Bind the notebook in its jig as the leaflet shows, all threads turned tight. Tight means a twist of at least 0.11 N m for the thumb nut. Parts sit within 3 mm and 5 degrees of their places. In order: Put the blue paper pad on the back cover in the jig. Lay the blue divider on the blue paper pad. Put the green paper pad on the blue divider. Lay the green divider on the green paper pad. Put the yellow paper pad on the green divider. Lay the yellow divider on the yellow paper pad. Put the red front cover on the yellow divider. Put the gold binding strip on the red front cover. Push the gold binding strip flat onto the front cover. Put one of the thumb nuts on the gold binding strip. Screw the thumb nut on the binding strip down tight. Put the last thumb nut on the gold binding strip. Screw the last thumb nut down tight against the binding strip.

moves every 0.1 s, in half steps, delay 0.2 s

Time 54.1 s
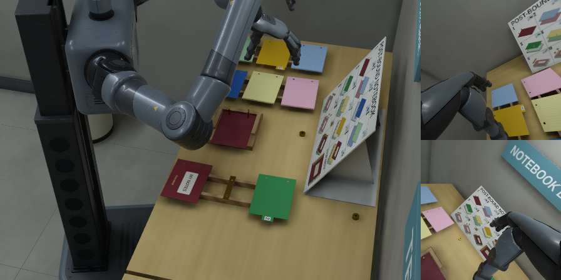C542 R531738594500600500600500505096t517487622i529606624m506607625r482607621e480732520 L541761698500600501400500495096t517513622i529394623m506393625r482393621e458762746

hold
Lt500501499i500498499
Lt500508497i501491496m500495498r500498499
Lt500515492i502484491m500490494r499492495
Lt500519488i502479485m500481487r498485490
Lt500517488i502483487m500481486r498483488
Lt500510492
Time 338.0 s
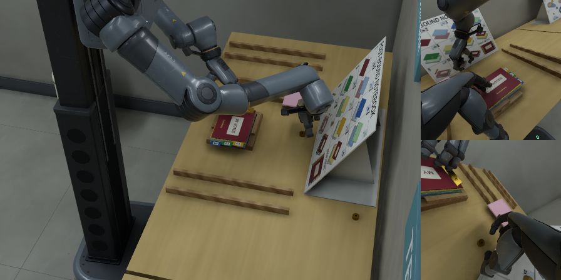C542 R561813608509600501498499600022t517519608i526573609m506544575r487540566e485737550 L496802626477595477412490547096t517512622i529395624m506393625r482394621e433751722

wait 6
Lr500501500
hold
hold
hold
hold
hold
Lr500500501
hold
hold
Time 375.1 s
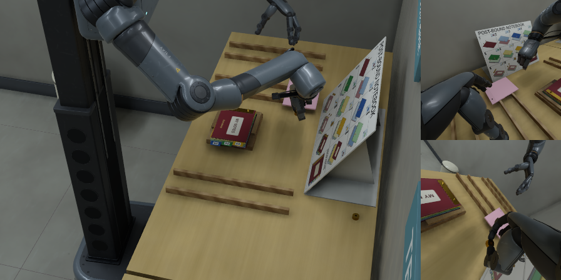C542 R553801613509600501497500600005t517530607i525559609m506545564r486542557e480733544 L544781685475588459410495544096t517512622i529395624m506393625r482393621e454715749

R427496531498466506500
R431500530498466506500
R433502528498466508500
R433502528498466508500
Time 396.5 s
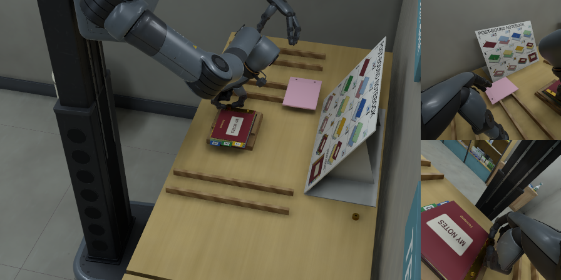C542 R503810631500600500400500505005t518530607i525560609m506544573r487540566e491728560 L544781685475588459410495544096t517512622i529395624m506393625r482393621e454715749

R500498498500522500500t500503499i500496499m500500497r500500497
R502498498500552500500i500497499m500500497r500500497e487506458
R502500498500578500500m500500497r500500497
R502500498502596498500i500496498m500500497r500500497
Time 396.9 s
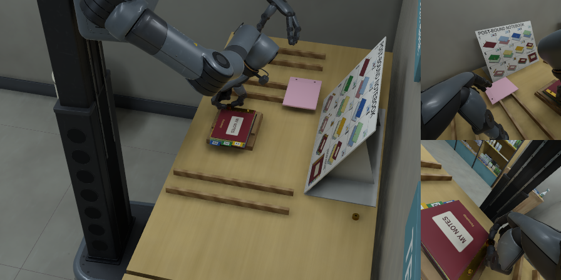C542 R503810631500600500400500507004t517531607i525559609m506544569r487540562e492728563 L544781685475588459410495544096t517512622i529395624m506393625r482393621e454715749

R502500496502602498500t502504499m500500497
R502502496502604500500t502505498i500495497m500500497r500501498
R502502496502606500500t502506498i500494497m500501498
R502502494502604500500t502507498m500501498r500501499
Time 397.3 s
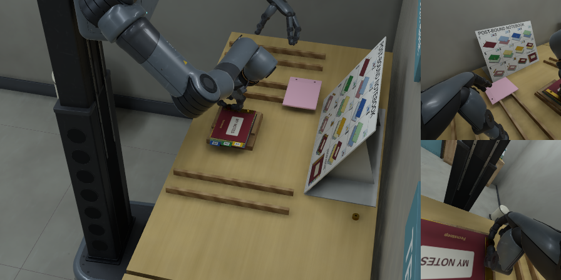C542 R504810631500600500429501570004t517531607i525559609m506544566r487540559e484731547 L544781685475588459410495544096t517512622i529395624m506393625r482393621e454715749

R502502494502604498500i500493497r500501499
R500502494502604498500r500501499
R498502496502602498500r500501499e358566511
R498502496502602498500r500501499
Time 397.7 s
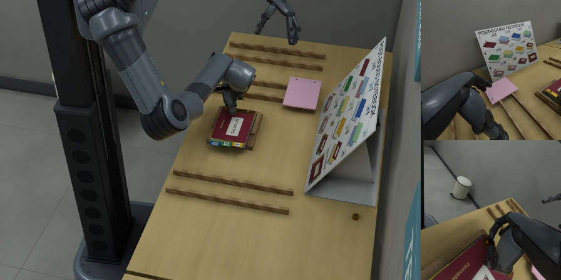C542 R505809629500600500510500599004t517531607i525559609m506545563r487542557e459741533 L544781685475588459410495544096t517512622i529395624m506393625r482393621e454715749

R498500498502604498500
R498500498500602500500t501505498i499495497
R498500498500586500500t501502499i500498499
R500500498498566498500t500499500i500501500
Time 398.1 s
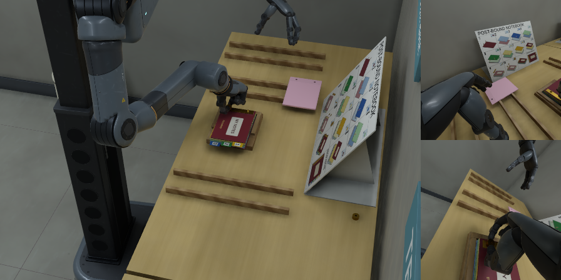C542 R506809628499600501577500564004t517531607i525559609m506545563r486543556e427754548 L544781685475588459410495544096t517512622i529395624m506393625r482393621e454715749

R500500500498540498500t500498500
R500500500500518498500i500502500
Rt500497500i500503500
Rt501494500i501507500m500500502r500499502
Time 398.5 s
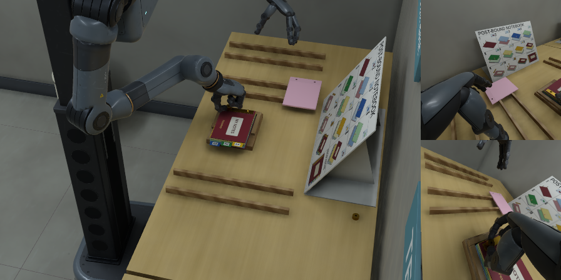C542 R505810627500600501594500535006t516529607i525560609m506545563r486543556e416756560 L544781685475588459410495544096t517512622i529395624m506393625r482393621e454715749

Rm500499506r500498506
Rt501499501m500498507r500497507
Rm500499507r500498506
Rm500500505r500500505
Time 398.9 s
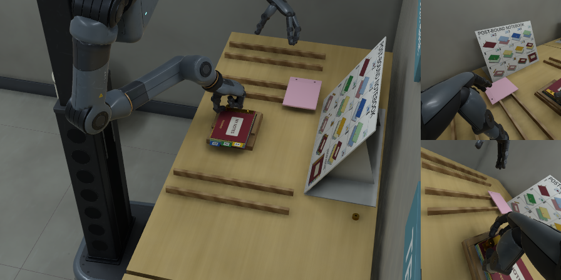C542 R505810627500600500594500534015t517524607i526567609m506543569r487541561e415756561 L544781685475588459410495544096t517512622i529395624m506393625r482393621e454715749

Rm500501504
hold
Rr500500501
hold
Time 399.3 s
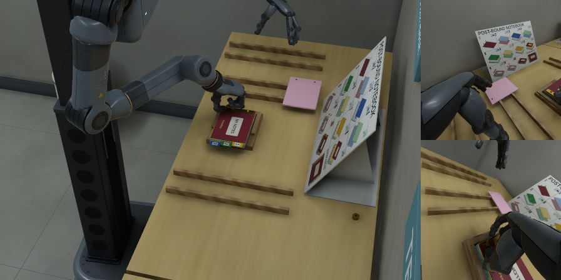C542 R505810627500600500594500535013t517526608i526567609m506544574r487540567e415756561 L544781685475588459410495544096t517512622i529395624m506393625r482393621e454715749

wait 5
R500500500500474500500
R500500500498446500500
R502500500498422500500
R502502500500404502500
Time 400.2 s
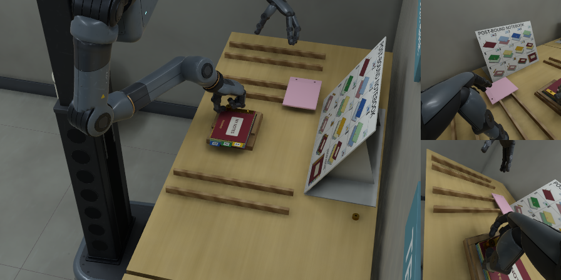C542 R505809628501600500585500552013t517526608i526567609m506544574r487540567e421755554 L544781685476588459410495544096t517512622i529395624m506393625r482393621e454715749

R502500500500398502500
R500498502500396502500
R500498502500396502500
R500498502498398502500t500503500i500497500e642428497
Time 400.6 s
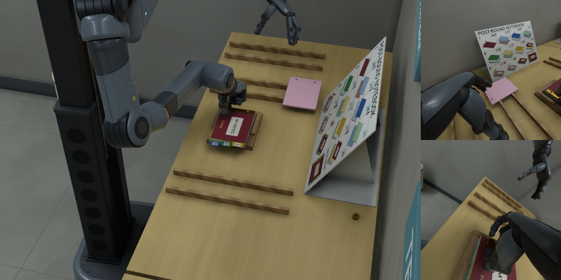C542 R505810629501600500526500596013t517526608i526567609m506544574r487540567e452744534 L544781685475588460410495544096t517512622i529395624m506393625r482393621e454715749

R498498502498398502500t500505500i499495500
R496496504500396504500i499495500
R496496502500396504500t500503499i500500499
R494498502498396502500t500498499i500498499
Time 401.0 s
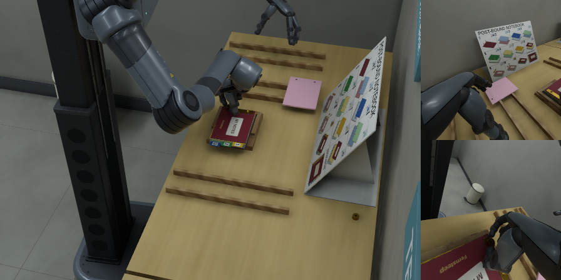C542 R505810630501600500451501587009t517529608i525564610m506544574r487540567e478731539 L544781685475588460410495544096t517512622i529395624m506393625r482393621e454715749

R494498502498396502500t501501498i500495497m500500499r500500499
R494496502498400502500t501504498i500493498m500500497r500500497
R496496502498414502500t501506498i500493497
R500498500498434500500t501506498i500495498m500500497r500500497
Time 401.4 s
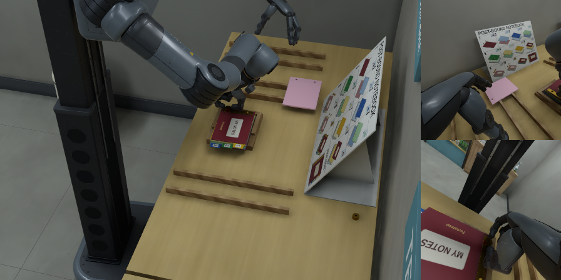C542 R504810630500600501407500536007t517529607i525561608m506544574r487540566e489728552 L544781685475588460410495544096t517512622i529395624m506393625r482393621e454715749

R500500498498462500500i499495498m500500497r500500497
R502500498498490500500t500503499i500496499m500500497r500500497
R502502498500522500500t500503499i499495498m500500497r500500497
R504502498502552498500t500504499m500500497r500500497
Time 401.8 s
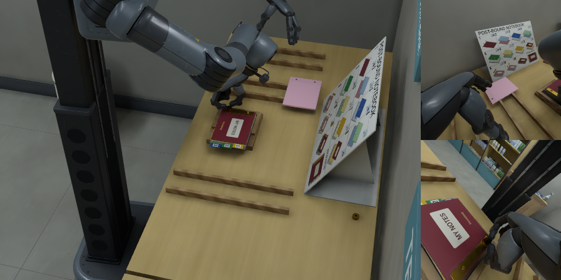C542 R503809631500600500400500495001t518533606i525558608m506544569r487540562e494725564 L544781685475588459410495544096t517512622i529395624m506393625r482393621e454715749

R504502496502578498500t501505499i499493498m500500497
R504502496500596500500m500500497r500501498
R504504496500604500500t503505499m500500497r500501498e451516416
R504504494502606500500t503504499i500496498m500501498
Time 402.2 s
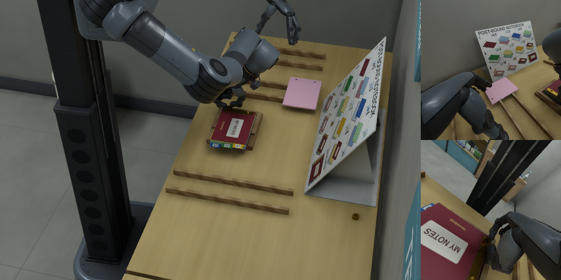C542 R504809631500600500412500547000t515534606i525556608m506544566r487541559e488729551 L544781685475588459410495544096t517512622i529395624m506393625r482393621e454715749

R502502494504604500500t501502500i500498500r500501499
R502502494502604500500t500500501i500500501
R498502496502606500500t500496503i500506503m500499507r500499506e396542452
R494502496504604498500t501495503
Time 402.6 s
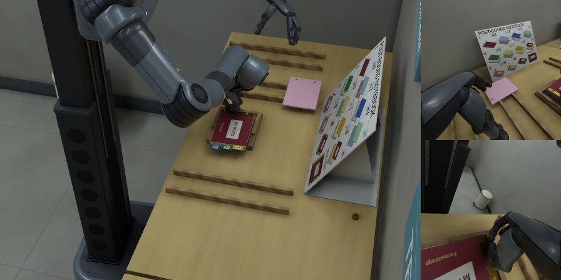C542 R505809630500600499462501592000t516538605i524552607m506545564r487542557e478731539 L544781685475588459410495544096t517512622i529395624m506393625r482393621e454715749

R490502496504604498500t502495503m500500506e352574505
R488504496502604500500t503495503i500502500m500500506r500500505e337580542
R486504498502604500500t504495503
R484506501502602498500t506493504i500502500
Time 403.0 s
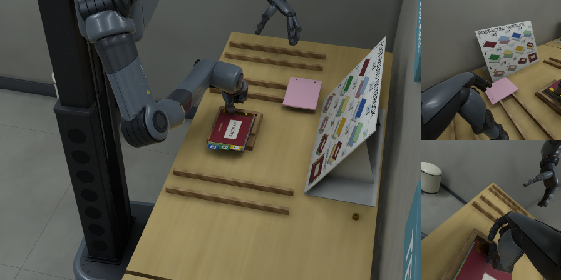C542 R507809629500600500538500592000t514536606i525558609m506544571r487541563e454743533 L544781685475588459410495544096t517512622i529395624m506393625r482393621e454715749

R484508503502590498500t507488503i501508500r500500501
R484510507500570500500t507485504i501509500
R486512508500542500500t509485504 L498500504
R486514510500514500500t510488503
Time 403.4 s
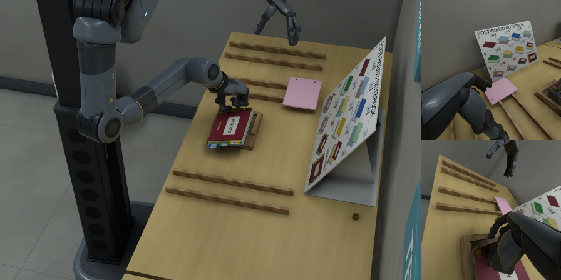C542 R507808626500600500591500542009t512529606i526564609m506544575r487541567e420756556 L544781684475588460410495544096t517512622i529395624m506393625r482393621e454715749

R484516511500480500500t512490502
R484516513500450500500t513492501
R488510514502426500500t512496500r500499500e587476409
R500498506502408498500t499505499
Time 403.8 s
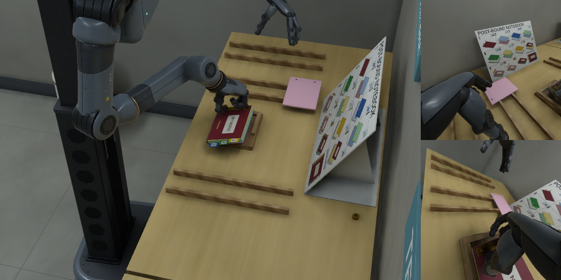C542 R506809627499600500587501549020t519519609i526567609m506544575r487541567e420756556 L544781685475588460410495544096t517512622i529395624m506393625r482393621e454715749

R504500500500400500500t494507499
R504500498500398502500t493507499 L506502496
R502498498500398502500t496504500e655418467
R500496502500398502500t498501500i500497500
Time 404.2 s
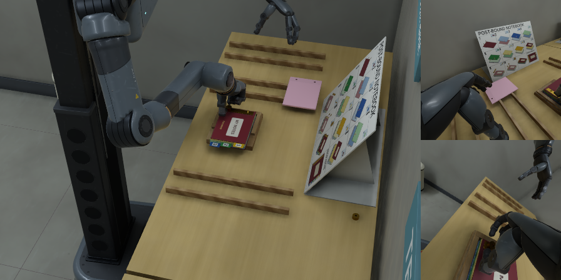C542 R505810629501600499526500597016t519523607i526567609m506544575r487540567e454743533 L544781685476588460410495543096t517512622i529395624m506393625r482393621e454715749

R496496506500398504500t499505500i499495500e619440532
R496494506500398504500t500509500
R496496506500398502500i499495500
R496496504500396502500t500498499i500498499
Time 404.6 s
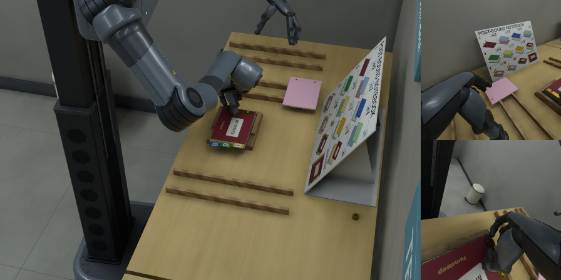C542 R504810630501600500450501587010t517528608i525564609m506544575r487540567e480730539 L544781685475588459410495544096t517512622i529395624m506393625r482393621e454715749

R494496504498396502500t500498499i500498499m500500499r500500499
R494498506498400502500t501501497i500496497m500500497r500500497
R496498504498414502500t501506498i500493497 L498500502
R498498502498434502500t501506498m500500497r500500497 L498500502
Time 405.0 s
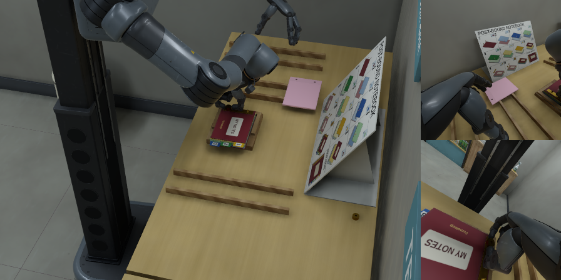C542 R504810630501600501407501536008t517528607i525561608m506544574r487540566e490727552 L544781685475588460410495544096t517512622i529395624m506393625r482393621e454715749

R500498500498462500500t500506499i499494498m500500497r500500497
Rm500500497r500500497
R500500500500522500500t500506498i499493497m500500497r500500497
R502500500500552500500t501506498m500500497r500500497e489504458 L500500498
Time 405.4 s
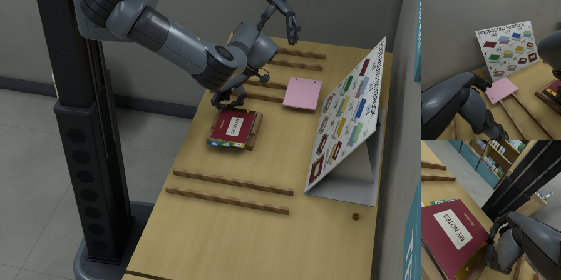C542 R503810631500600500400500495004t517531607i525559608m506544570r487540562e495724564 L544781685475588459410495544096t517512622i529395624m506393625r482393621e454715749

R502500498500578500500t501507498m500500497
R502502498502594498500m500500497r500501498
R502502496502602498500
R502502494502604500500i499493497m500501498r500501498
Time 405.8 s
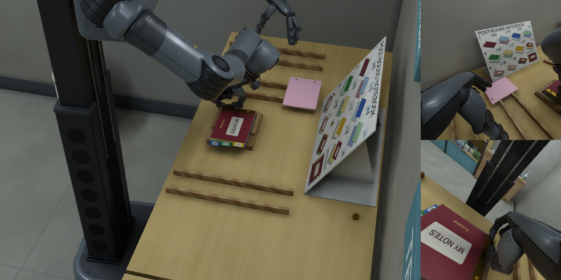C542 R504809631500600500408500539004t516531607i525559608m506544567r487540559e492726556 L544781685475588459410495544096t517512622i529395624m506393625r482393621e454715749

R502504494502604500500
R502504494502602500500
R502504494502602500500t503506497m500500499r500502499
R500504494502604498500e379560472
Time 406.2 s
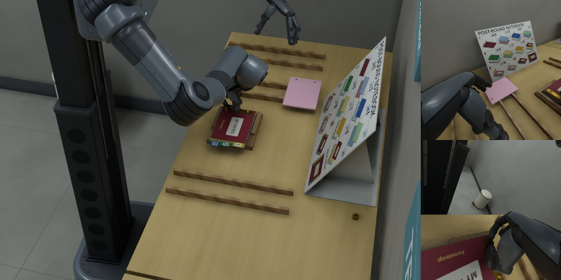C542 R505809630500600500472500596004t516532607i525559609m506545564r487541557e475731535 L544781685475588459410495544096t517512622i529395624m506393625r482393621e454715749

R498504494502602498500
R496504496502602498500
R496504498500604498500
R496502498500602500500t502505498i500494497
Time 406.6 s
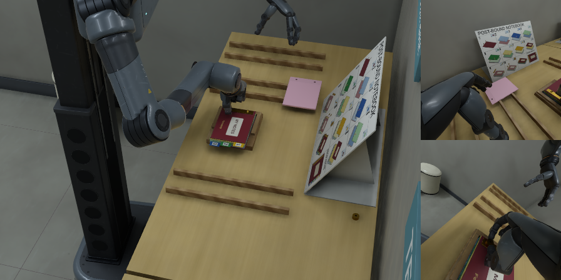C542 R506809629500600501547499588004t516531607i525558609m506545563r486543556e447746535 L544781685475588459410495544096t517512622i529395624m506393625r482393621e454715749

R496502498500586500500t501502499i500498499
R496502500498566498500t500499500i500501500 L500500502
R498502500498538498500i500502500
R498500502500516500500t500498500i500503500
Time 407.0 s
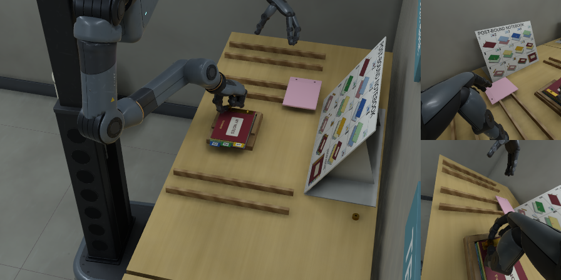C542 R505809627500600501591500541005t516531607i525559609m506545563r486543556e421755554 L544781685475588459410495544096t517512622i529395624m506393625r482393621e454715749

Rt500497500i500503500
Rt501494500i501507500m500500502r500499502
R500500498t501495501m500499506r500499505
R500500500t501498501m500500506r500499505
